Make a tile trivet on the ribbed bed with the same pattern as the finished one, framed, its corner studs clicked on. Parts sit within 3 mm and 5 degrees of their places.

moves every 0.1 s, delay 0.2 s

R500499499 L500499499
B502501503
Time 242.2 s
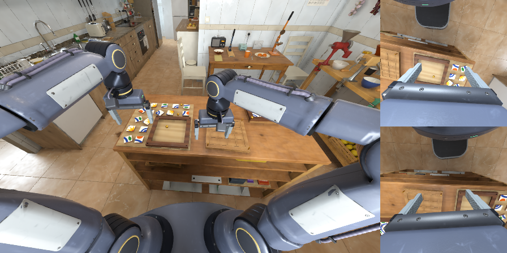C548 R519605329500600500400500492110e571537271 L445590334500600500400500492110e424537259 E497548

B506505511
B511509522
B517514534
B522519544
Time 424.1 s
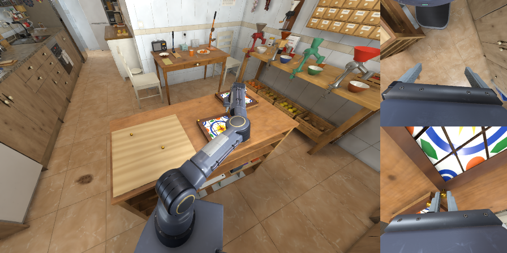C547 R566655432503596529400500509016e548600339 L385591203500600500483500402110e451537163 E421547

R500503500501500500500
hold
hold
R500498500500500500510
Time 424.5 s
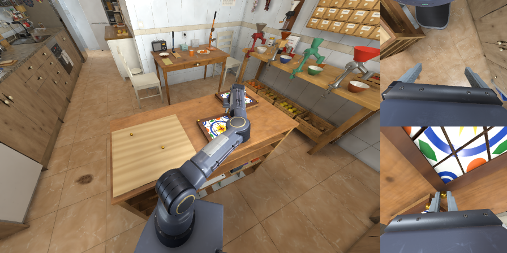C547 R566657432503596529400500509016e548601339 L385591203500600500483500402110e451537163 E421547

R500498500500500500507
hold
hold
R500497499
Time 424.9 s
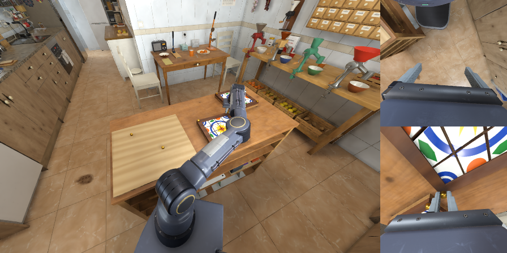C547 R566657432503596529400500509018e548601339 L385591203500600500483500402110e451537163 E421547

R500492498
R500488498
R500490498
hold
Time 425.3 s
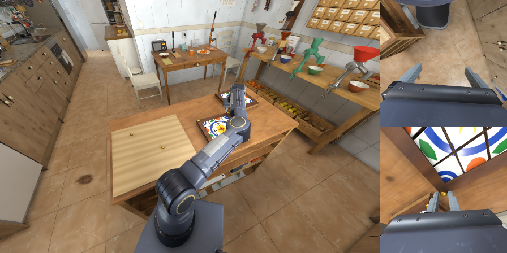C547 R566655432503596529400500509023e548601339 L385591203500600500483500402110e451537163 E421547

hold
R500499499500500500477
hold
hold
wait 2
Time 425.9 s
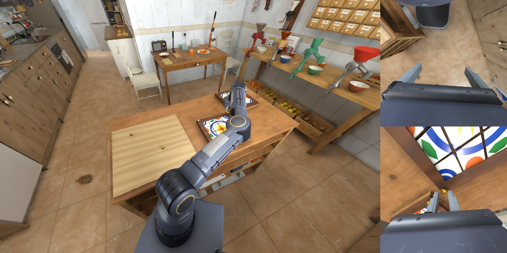C547 R566653432503596529400500509023e548600338 L385591203500600500483500402110e451537163 E421547

hold
R499500499
R499503499
R500507499
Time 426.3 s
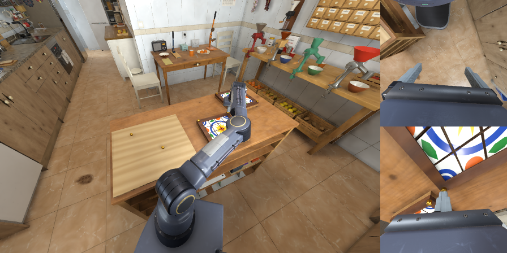C547 R566653432503596529400500509000e548600338 L385591203500600500483500402110e451537163 E421547

R501508499
R501510499
R500513499
R500517499
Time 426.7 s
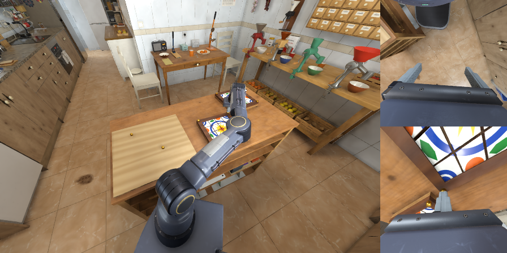C547 R566654432503596529400500509000e548600339 L385591203500600500483500402110e452537163 E421547

hold
R501517500
hold
hold
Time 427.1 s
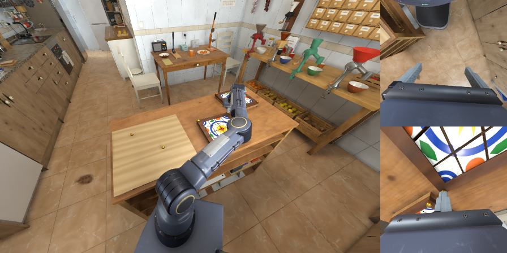C547 R566655433503595531400500509000e549600339 L385591204500600500483500402110e452537164 E421547

R501507500
R500499500498500501525
R500497500
hold
hold
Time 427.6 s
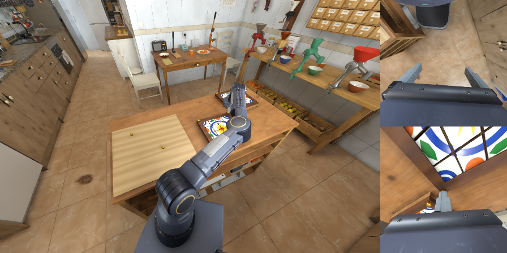C547 R566654432502596529400500509000e548600338 L385591203500600500483500402110e452537163 E421547

hold
hold
R500500499
R500504499
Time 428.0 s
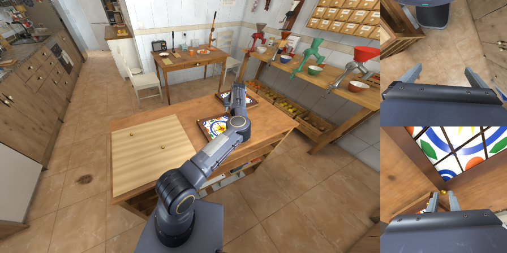C547 R566654432502596529400500509025e548600339 L385590203500600500482500402110e451537163 E421547

R500509500500500500475
R500507500
hold
hold
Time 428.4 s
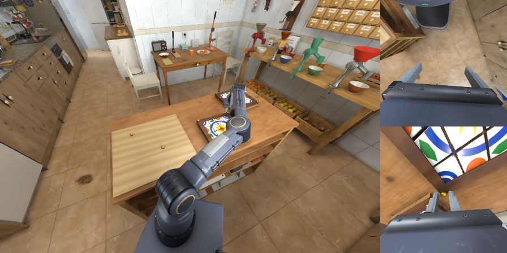C547 R566657432502596529400500509025e548601339 L385590203500600500483500402110e451537163 E421547

R500499499
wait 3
R500498499
R500497499
hold
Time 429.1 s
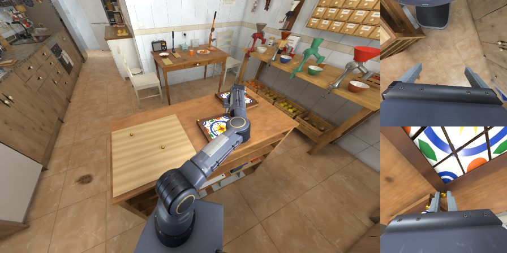C547 R566657432502596529400500509016e548601339 L385591203500600500483500402110e451537163 E421547

R500498499
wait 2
R500493499
R500488499
R500490499
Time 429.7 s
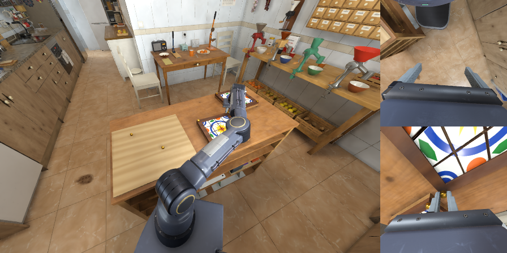C547 R566656432502596529400500509016e548601339 L385591203500600500483500402110e451537163 E421547

hold
hold
R499501499
R499503499
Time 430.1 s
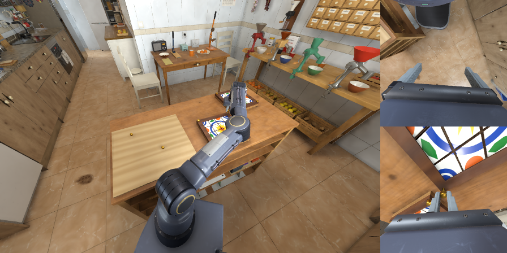C547 R566653432502596529400500509016e547600339 L385591203500600500483500402110e451537163 E421547

R500504499
R500504499
R499504499
R499505499
